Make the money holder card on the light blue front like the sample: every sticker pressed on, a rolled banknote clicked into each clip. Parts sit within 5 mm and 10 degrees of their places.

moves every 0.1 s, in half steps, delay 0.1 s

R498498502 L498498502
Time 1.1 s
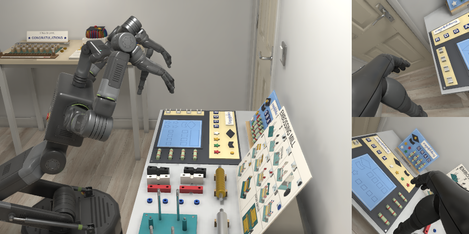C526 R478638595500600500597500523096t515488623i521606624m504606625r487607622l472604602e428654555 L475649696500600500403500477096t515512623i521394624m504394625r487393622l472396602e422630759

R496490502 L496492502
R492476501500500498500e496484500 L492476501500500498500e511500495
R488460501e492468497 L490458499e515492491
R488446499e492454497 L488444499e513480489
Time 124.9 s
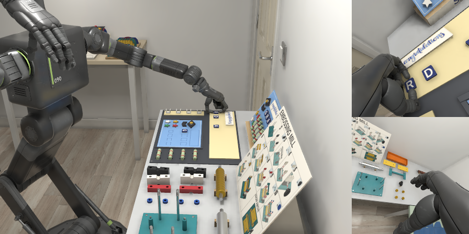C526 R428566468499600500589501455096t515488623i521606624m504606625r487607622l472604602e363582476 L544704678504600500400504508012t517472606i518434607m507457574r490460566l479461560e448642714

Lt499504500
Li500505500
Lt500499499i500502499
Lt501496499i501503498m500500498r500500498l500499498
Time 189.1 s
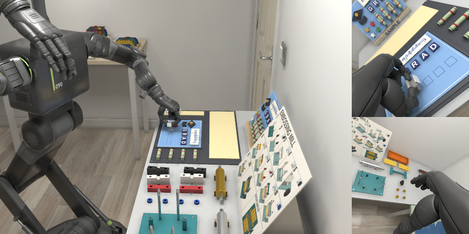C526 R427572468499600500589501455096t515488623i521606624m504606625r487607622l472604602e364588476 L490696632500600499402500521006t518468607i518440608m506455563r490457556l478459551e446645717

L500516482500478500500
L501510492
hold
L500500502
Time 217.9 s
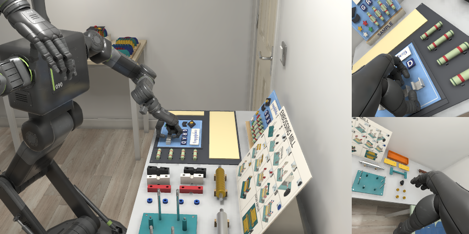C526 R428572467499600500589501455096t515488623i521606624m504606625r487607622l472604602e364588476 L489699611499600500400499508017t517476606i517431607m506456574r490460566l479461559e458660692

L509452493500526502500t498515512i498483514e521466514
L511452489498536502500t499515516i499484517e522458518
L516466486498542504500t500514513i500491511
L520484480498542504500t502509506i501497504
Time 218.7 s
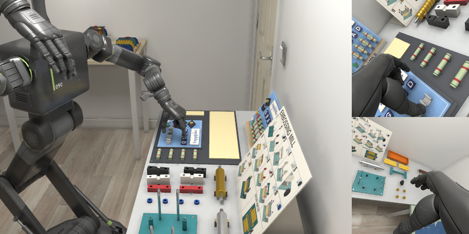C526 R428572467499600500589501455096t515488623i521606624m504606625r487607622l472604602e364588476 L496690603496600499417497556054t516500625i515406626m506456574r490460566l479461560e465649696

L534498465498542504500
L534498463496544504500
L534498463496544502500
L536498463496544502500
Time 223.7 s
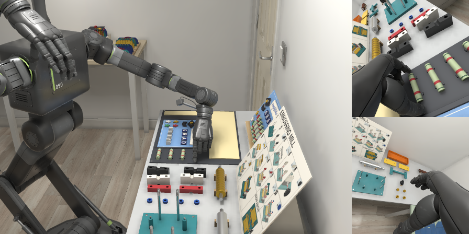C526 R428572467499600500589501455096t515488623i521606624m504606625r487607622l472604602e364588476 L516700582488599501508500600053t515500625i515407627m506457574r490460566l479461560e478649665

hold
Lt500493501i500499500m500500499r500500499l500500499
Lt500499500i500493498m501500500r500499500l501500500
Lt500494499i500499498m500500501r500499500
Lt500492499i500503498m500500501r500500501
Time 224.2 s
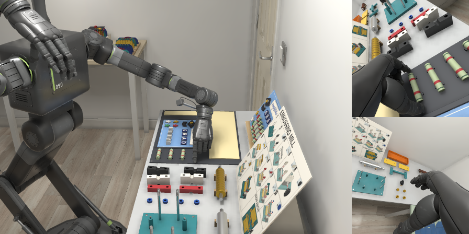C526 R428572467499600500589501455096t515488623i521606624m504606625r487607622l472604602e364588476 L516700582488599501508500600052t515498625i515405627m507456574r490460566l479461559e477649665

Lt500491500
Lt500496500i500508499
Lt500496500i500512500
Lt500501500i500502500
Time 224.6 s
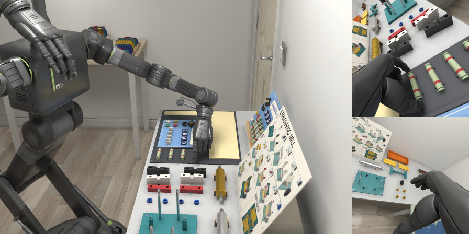C526 R428572467499600500589501455096t515488623i521606624m504606625r487607622l472604602e364588476 L516700582488599501508500600041t515490625i515411625m506456575r490460567l479461560e477649665

Lt500487499i500509500m500500498r500500498l500500499
Lt501475497i501519499m500500497r500500497l500500497
Lt502469495i502528497m500500497
Lm500500497r500500497l501500497
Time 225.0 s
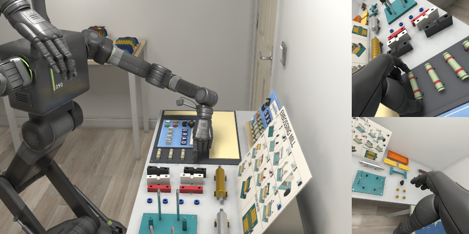C526 R428572467499600500589501455096t515488623i521606624m504606625r487607622l472604602e364588476 L516700582488599501508500600038t515488624i515413625m506456573r490460564l479461558e477649665

Lt502470494i502531496m500500497r500500497l501500497
Lm500500497r500500497
Lm500500497r500500497l500500498
Lm500500497r500500497l500500498
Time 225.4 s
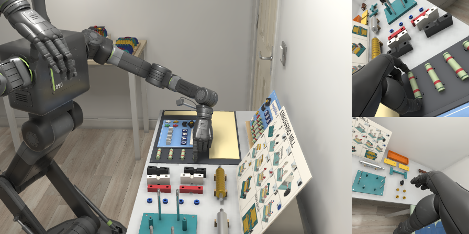C526 R428572467499600500589501455096t515488623i521606624m504606625r487607622l472604602e364588476 L516700582488599501508500600038t515488625i514413625m506456569r490460561l479461555e477649665

hold
Lm500500497r500499497l500499498
L498498502
Lm500500497
Lm500499498r499499499l500499499
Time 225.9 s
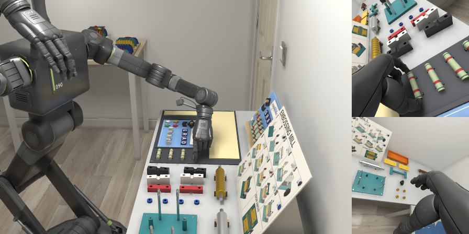C526 R428572467499600500589501455096t515488623i521606624m504606625r487607622l472604602e364588476 L516700582488599501508500600038t515488625i514413625m506456565r491459557l479460552e477649665

hold
hold
L500494502r500498499l500499499
L500492502
L500484502
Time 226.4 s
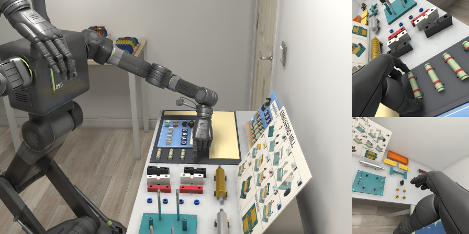C526 R428572467499600500589501455096t515488623i521606624m504606625r487607622l472604602e364588476 L515700582488599501508500600038t515488625i514413625m506455563r490457556l478458551e478649665

L498478504
L497470506500494500500
L495466510500486500500
L492460517500474498500e499484544
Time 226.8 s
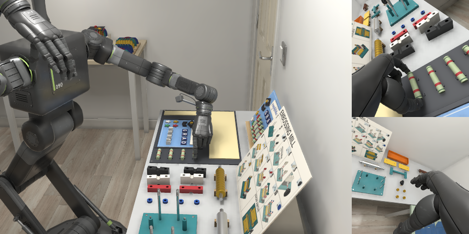C526 R428572467499600500589501455096t515488623i521606624m504606625r487607622l472604602e364588476 L515696583488599501506499600038t515488625i514413625m506455563r490457556l478458550e478648666

L487462527502466498500
L484472535502460498500t501471494i504531496
L480488542502458498500
L477496550502456498500
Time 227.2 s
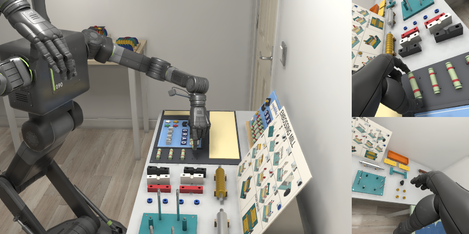C526 R428572467499600500589501455096t515488623i521606624m504606625r487607622l472604602e364588476 L513689589490599500479498598038t514488624i516413626m506455563r490457556l478458550e476645680

L472498555502456498500
L470498559502458498500
L469498563502458498500
L469498569502456498500
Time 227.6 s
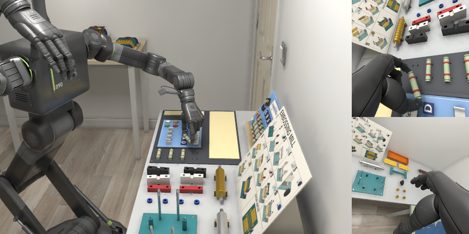C526 R428572467499600500589501455096t515488623i521606624m504606625r487607622l472604602e364588476 L508689598492600499454497589038t514487624i516413626m506455563r490457556l478458550e471644691

L467498569502456498500
L467498571502458498500
L467498571502458498500
L467498569502456496500t504471494
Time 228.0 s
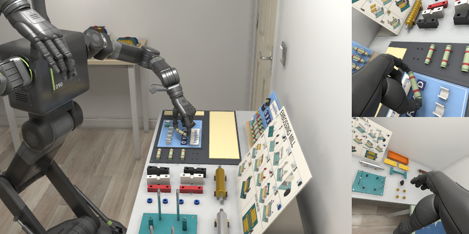C526 R428572467499600500589501455096t515488623i521606624m504606625r487607622l472604602e364588476 L502689612494600498431497572038t514487624i516413626m506455563r490457556l478458550e464640704

L467500565502456498500
L472500561502458498500
L474500558504458498500
L477504552504458498500
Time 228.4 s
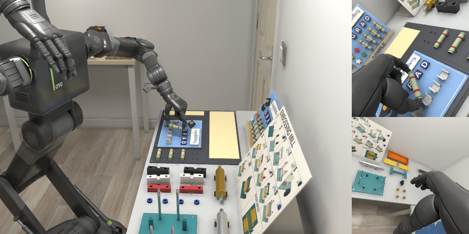C526 R428572468499600500589501455096t515488623i521606624m504606625r487607622l472604602e364588476 L496689625497600498413498549038t515487624i516413626m506455563r490457556l478458550e457634714

L479508546504456498500
L482514536502456498500
L485516529502458498500
L490516519502468498500
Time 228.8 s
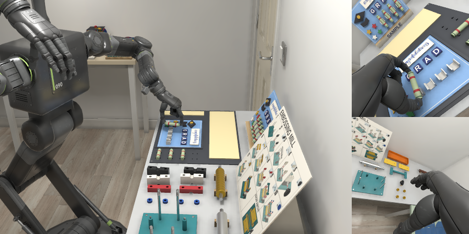C526 R427572468499600500589501455096t515488623i521606624m504606625r487607622l472604602e364588476 L492691633499600499402499521038t515487624i516413626m506455563r490457556l478458550e454633717

L495512512502480498500
L497508506502490500500
hold
hold
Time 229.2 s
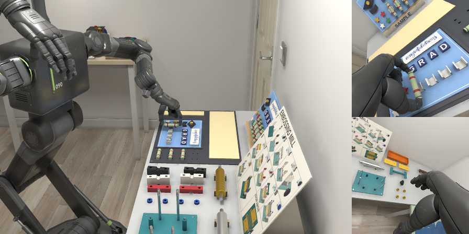C526 R428572467499600500589501455096t515488623i521606624m504606625r487607622l472604602e364588476 L490694635499600500400499508038t515487624i516413626m506455563r490457556l478458550e453636716

L500498500
L500498500500500498500
hold
L500500500500500500500
hold
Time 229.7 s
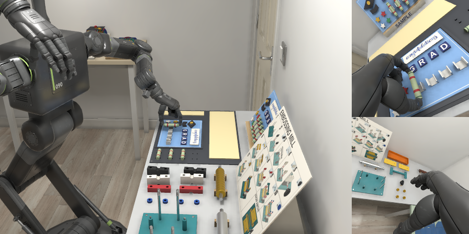C526 R428572467499600500589501455096t515488623i521606624m504606625r487607622l472604602e364588476 L490693635500600500400500508038t515487624i516413626m506455563r490457556l478458550e453637716

Lt504471494i501531495
L500506500500494500500
L500512502500490500500
L500518502
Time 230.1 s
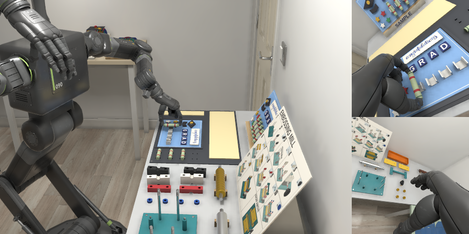C526 R428572468499600500589501455096t515488623i521606624m504606625r487607622l472604602e364588476 L490694635500600500400500506038t517488625i515413625m506455563r490457556l478458550e453638715

L502518502e502502498
L500518500
L500514500
L500512500t500471494i503530496
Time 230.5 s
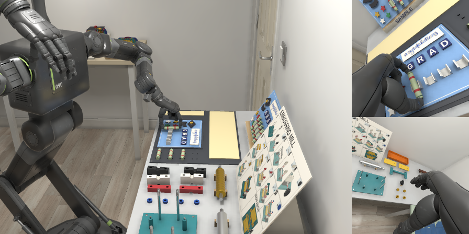C526 R428572467499600500589501455096t515488623i521606624m504606625r487607622l472604602e364588476 L491698636500600500400500503038t517488625i515413625m506455563r490457556l478458550e454639715

L500516500
L500518502
L500518502
L500518502
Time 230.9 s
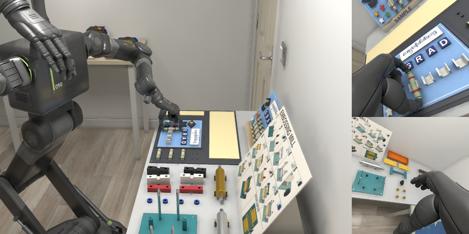C526 R427572467500600500589500455096t515488623i521606624m504606625r487607622l472604602e364588476 L491699635500600500400500504038t515488624i515413625m506455563r490457556l478458550e453640715

L500516502
L500508502
L500502502
L500498502
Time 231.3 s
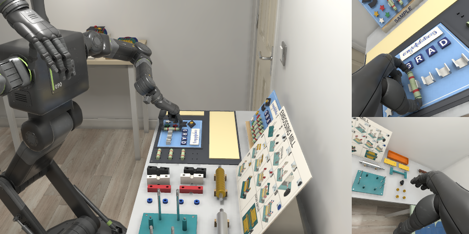C526 R427572467500600500589500455096t515488623i521606624m504606625r487607622l472604602e364588476 L491699635501600500400501504038t514488624i515413625m506455563r490457556l478458550e453640714

L500496502t503478497i502523498
Lt500492499i500508500
Lt499500500i500499500
Lt499501500i500499500
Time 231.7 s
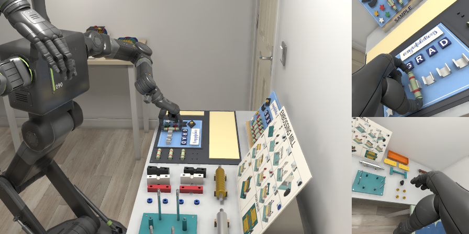C526 R428572467499600500589501455096t515488623i521606624m504606625r487607622l472604602e364588476 L491699636500600500400500504039t515488624i515413625m506455563r490457556l478458550e453639715

Lt500501500i500498500
Lt500502500i500498500
Lt500507500i500495500m500500502r500501501l500501501
Lt500509500i500494500m500501506r500501502l501503503
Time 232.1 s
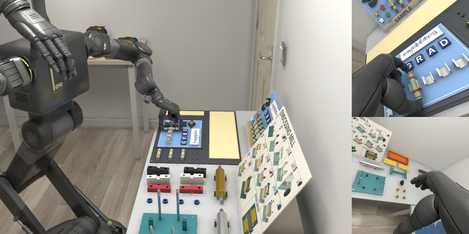C526 R428572467500600500589501455096t515488623i521606624m504606625r487607622l472604602e364588476 L491699636500600500400500504043t515491624i515410625m506455563r490457556l478458550e453639715

Lt500507500i500497500m500500506r500502506l500501504
Li500501500m500500506r500501504l500501503
L500496500m500500505l500501506
L500486500m500501504r500502503
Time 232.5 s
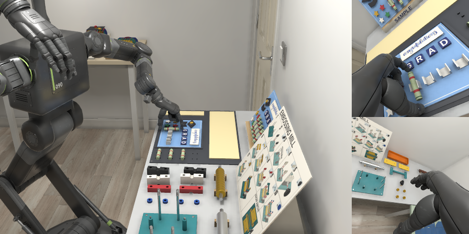C526 R428572467499600500589501455096t515488623i521606624m504606625r487607622l472604602e364588476 L491699636500600500400500504053t515499624i515407625m506456570r490459561l478460554e453639715

L502476500m500501503r500502504
L514476501l501500502
L530484501m500500501r500500502
L546494501
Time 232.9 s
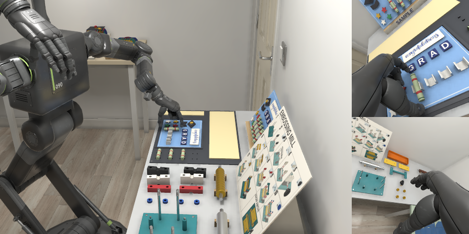C526 R427572467500600500589501455096t515488623i521606624m504606625r487607622l472604602e364588476 L492695636500600500400500504052t515499624i515407625m506457574r490461564l479461559e454638715

L554498500r500499501
L548502499
L534504499r500499501
L516508500
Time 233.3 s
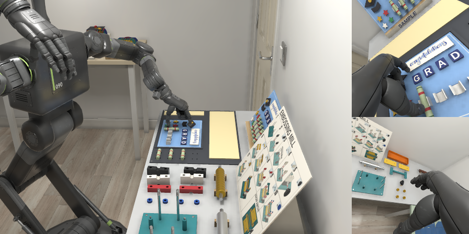C526 R428572467499600500589501455096t515488623i521606624m504606625r487607622l472604602e364588476 L501695636500600500400499503052t515499624i515407625m506457574r490460565l479461560e456638713

L506510501
L500514500
L500512500
L498512502
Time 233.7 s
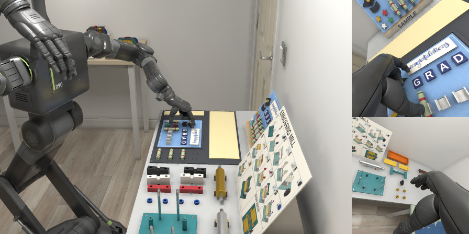C526 R427572467500600500589501455096t515488623i521606624m504606625r487607622l472604602e364588476 L503697635500600500400500504053t514500624i515407625m506457574r490460566l479461560e456640712

Lt501498500
hold
L498510502
hold
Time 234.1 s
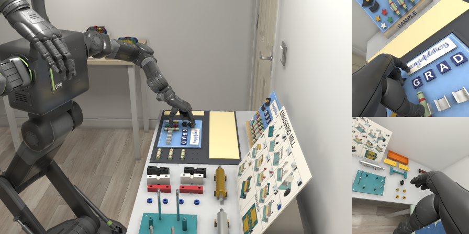C526 R427572467500600500589500455096t515488623i521606624m504606625r487607622l472604602e364588476 L503697635499600500400499504053t514500624i515407625m506457574r490460566l479461560e456640712

L498512502t501497501
L498518502
L498520502t501496501
hold
